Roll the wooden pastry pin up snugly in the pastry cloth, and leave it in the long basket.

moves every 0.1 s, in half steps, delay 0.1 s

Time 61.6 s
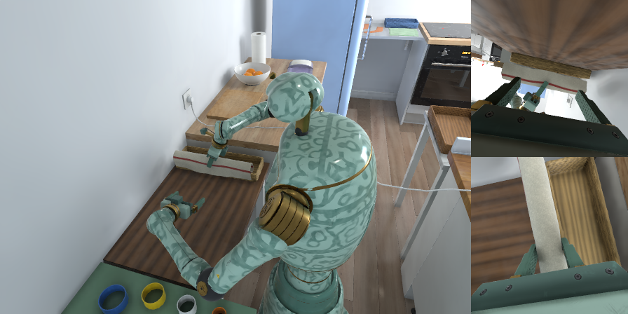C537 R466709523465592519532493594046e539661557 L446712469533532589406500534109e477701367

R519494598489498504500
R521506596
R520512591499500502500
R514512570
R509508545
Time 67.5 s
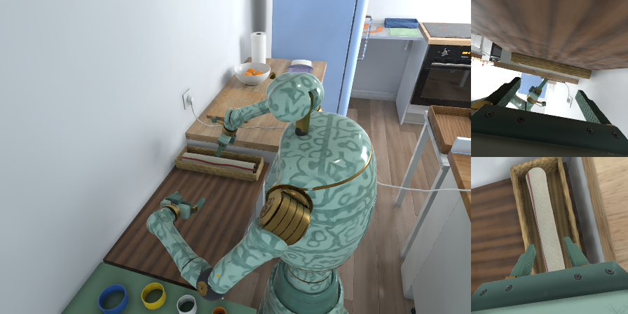C537 R475710544462592512531500595057e563656563 L446712469533532589406500534109e478701367

R534428484
R523450488
R512474492
R504490498
hold
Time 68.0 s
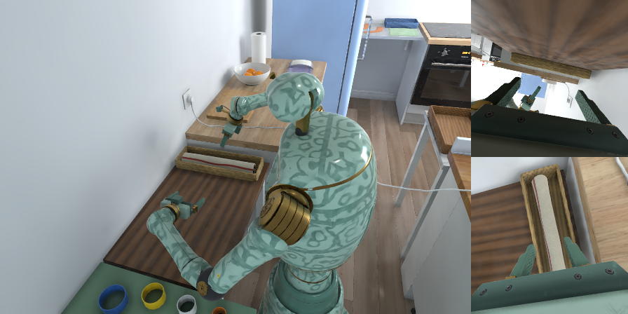C537 R481697541463592512531500595057e568649564 L447712469533532589406500534109e478701367

hold
hold
hold
hold
hold
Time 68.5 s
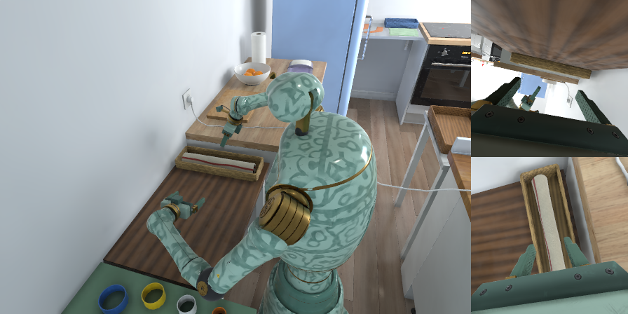C537 R481697541463592512531500595057e568649564 L447712469533532589406500534109e478701367

hold
hold
hold
hold
hold
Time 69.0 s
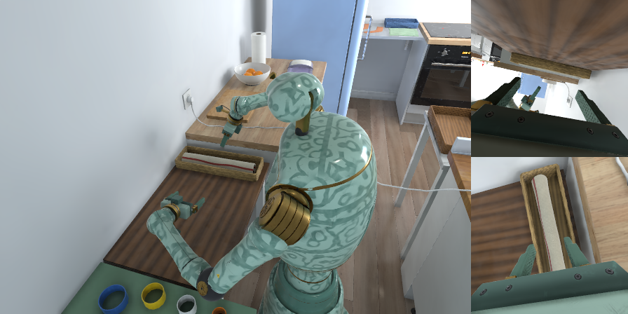C537 R481697541463592512531500595057e568649564 L447712469533532589406500534109e478701367

done
